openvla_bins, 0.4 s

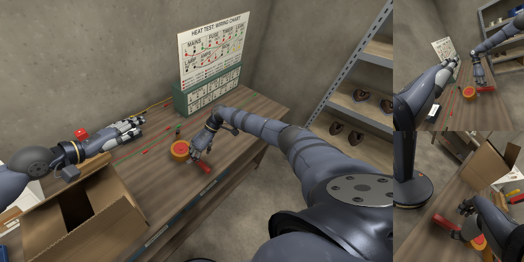R 30 114 805, 0 68 74, -74 50 -46, 48, tips 15 15 124, 21 78 126, 4 79 126, -12 79 122, -28 81 109. L -200 61 534, 44 43 79, -40 88 -25, 30, tips 55 -104 75, 27 -143 97, 4 -153 102, -18 -145 97, -40 -123 85. Base. Head -28 48. Camera 781, 0 -67 -74

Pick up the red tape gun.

128 140 142 128 128 128 127 128 128 128 128 128 128 128 128 128 128 128 128 128 128 128 128 128 128 128 128 128 77 128 128 128 128 128 128 128 128 128 128 128 128 128 128 128 128 128 128 128 128
